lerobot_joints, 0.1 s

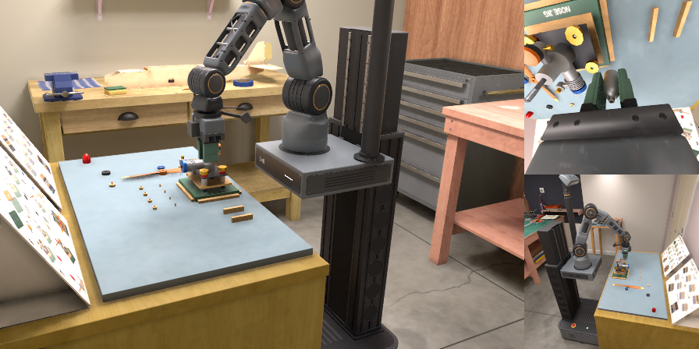R joints -18 15 120 1 45 17, 420 120 146, 0 1 -100, -2 100 1, 22. Torso joints 532. Base. Camera 852 1285 550, -42 -84 -34, -90 44 2
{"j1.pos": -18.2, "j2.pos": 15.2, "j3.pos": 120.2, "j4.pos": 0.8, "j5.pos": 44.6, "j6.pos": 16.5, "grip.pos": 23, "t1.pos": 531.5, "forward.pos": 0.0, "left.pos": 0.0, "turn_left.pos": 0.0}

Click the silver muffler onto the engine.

{"j1.pos": -10.0, "j2.pos": 14.5, "j3.pos": 119.8, "j4.pos": 0.0, "j5.pos": 45.7, "j6.pos": 9.9, "grip.pos": 0, "t1.pos": 531.6, "forward.pos": 0.0, "left.pos": 0.0, "turn_left.pos": 0.0}
